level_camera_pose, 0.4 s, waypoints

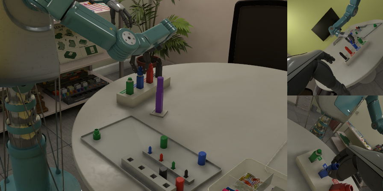R -1 617 1471, -1 100 0, -94 0 34, 20, tips 15 29 124, 21 64 125, 4 65 125. L -105 513 1802, 19 97 -18, -72 26 64, 96, tips 15 12 123, 21 -106 124, 4 -106 125. Base. Camera 747, 1 45 89, 100 -2 0
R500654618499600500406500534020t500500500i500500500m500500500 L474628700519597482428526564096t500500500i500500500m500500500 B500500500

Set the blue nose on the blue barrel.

R499655618499600501453499588006t501514496i500492497m500495498 L474628700519597483429526565096 B501500500
